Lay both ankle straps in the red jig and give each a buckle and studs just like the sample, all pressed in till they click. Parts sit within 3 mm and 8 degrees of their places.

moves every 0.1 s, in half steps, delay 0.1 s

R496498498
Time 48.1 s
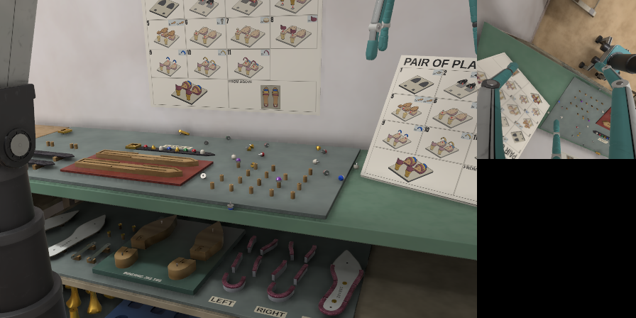C517 R566512428500600500407500537175t500404700i583548700m417548700e533447343

B500504500
B500513500
B501526500
B501539500
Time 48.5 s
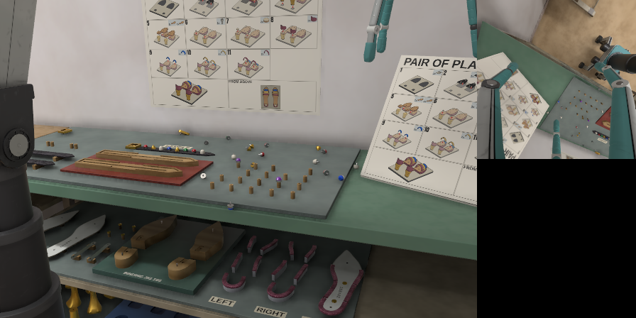C517 R565513429499600500407499537175t500404700i583548700m417548700e531447343

R483488507 B501550500
B502558500
B502563500
B502566500
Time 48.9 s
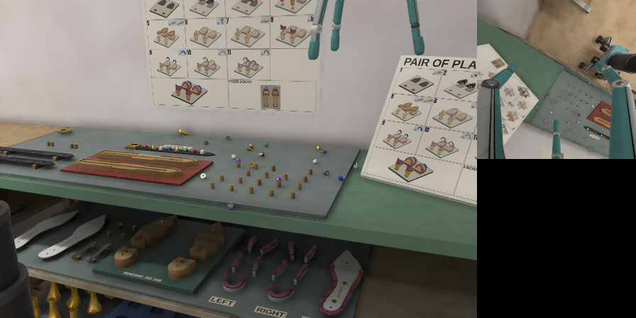C517 R543512438500600500407500537175t500404700i583548700m417548700e514447351

B501565500
B502562500
B502557500
B502550500
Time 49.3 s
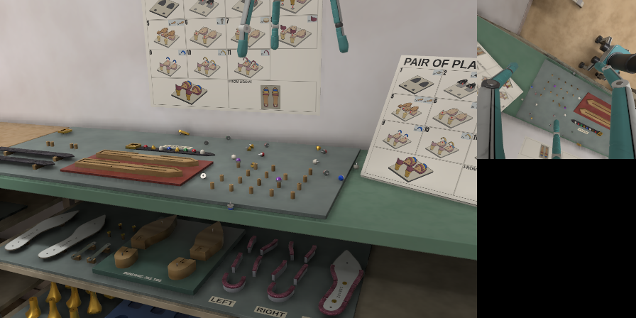C517 R517511449500600500407500537175t500404700i583548700m417548700e489447362

B501540500
B500528500
B500516500
hold
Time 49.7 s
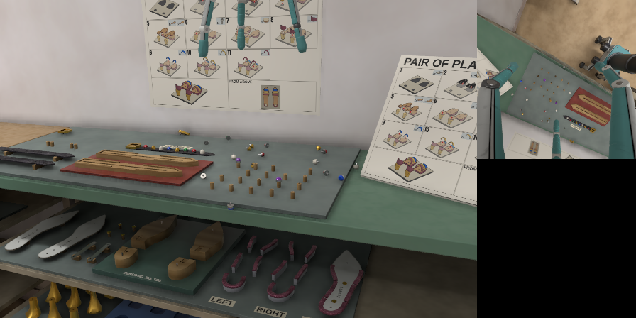C517 R503511455500600500407500537175t500404700i583548700m417548700e472447369

hold
hold
hold
hold
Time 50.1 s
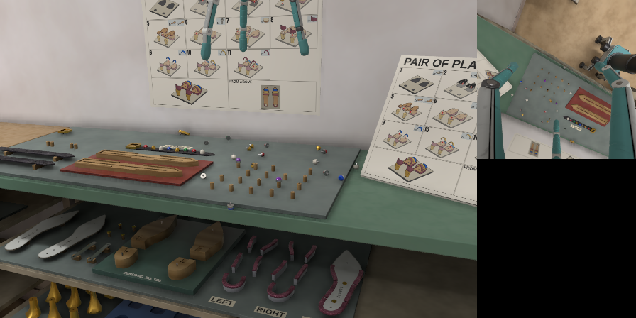C517 R505513454499600500407499537175t500404700i583548700m417548700e471447369

hold
R489496504 B500500500
R489506514502496501500
R481524535506486505500
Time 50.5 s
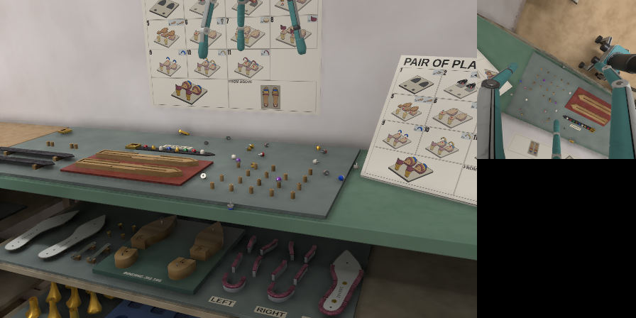C517 R504512455500600500407500537175t500404700i583548700m417548700e471447369

R464546565511476510500
R441566598515464514500
R416582628520454519500e545556564
R386594652525442521500e549566582
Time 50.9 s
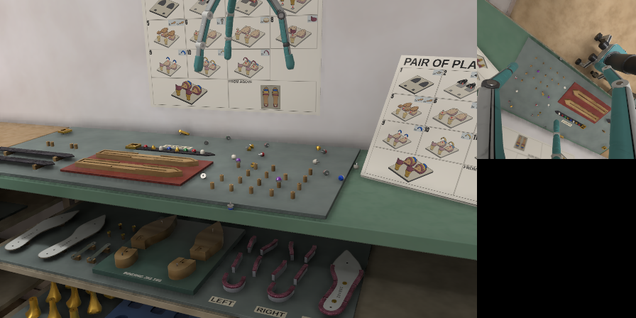C517 R498520466494600505403493524175t500404700i583548700m417548700e474450373

R356598668529434523500
R325598673533428527500
R296592672535426528500
R273584661539424530500e535570624
